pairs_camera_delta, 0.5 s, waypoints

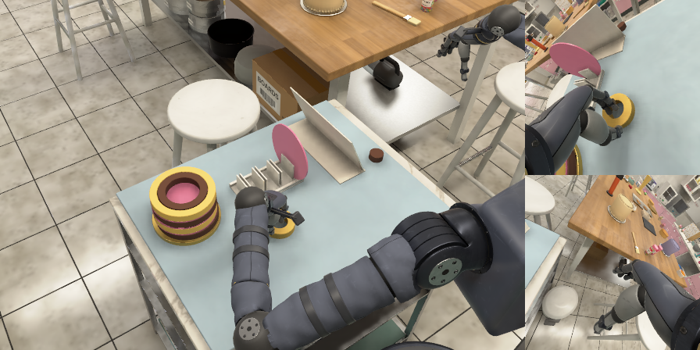R 531 -308 1456, 0 67 74, -31 -70 64, 96, tips 15 -12 123, 21 106 124, 4 106 125, -13 107 122, -28 104 102. L 32 126 1338, 0 68 74, -39 68 -62, 28, tips 15 -26 124, 24 -69 126, 7 -68 125, -10 -40 66, -21 -39 59. Base. Camera 1128, 0 -67 -74

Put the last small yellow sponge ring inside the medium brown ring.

R: position x=+0 y=+0 z=+0 thumb thumb_x=+0 thumb_y=+0 thumb_z=+0 | L: position x=-1 y=+14 z=+17 rotation rx=+0.1 ry=+0.0 rz=+0.0 grip=-26 thumb thumb_x=+0 thumb_y=-6 thumb_z=+1 index index_x=+0 index_y=+11 index_z=+0 middle middle_x=+0 middle_y=+8 middle_z=+1 ring ring_x=+0 ring_y=+0 ring_z=+0 little little_x=+0 little_y=+0 little_z=-1 | base forward=+0 left=+0 turn_left=+0.0
